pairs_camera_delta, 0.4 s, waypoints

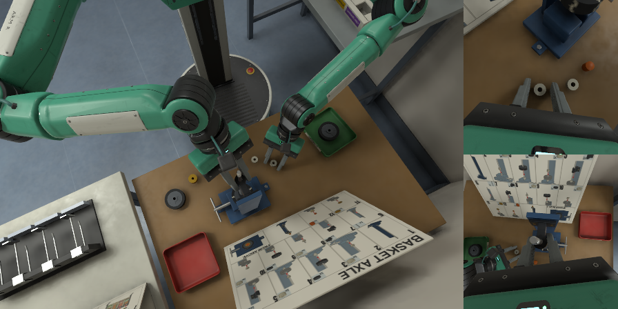R 18 54 528, 39 64 66, -77 62 -15, 23. L 137 28 817, -21 71 68, -87 -45 20, 37. Base. Camera 812, -7 -29 -95

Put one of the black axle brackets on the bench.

R: position x=+0 y=-4 z=-11 grip=-10 | L: position x=+0 y=+0 z=+0 rotation rx=-0.1 ry=+0.0 rz=-0.1 | base forward=+0 left=+0 turn_left=+0.0
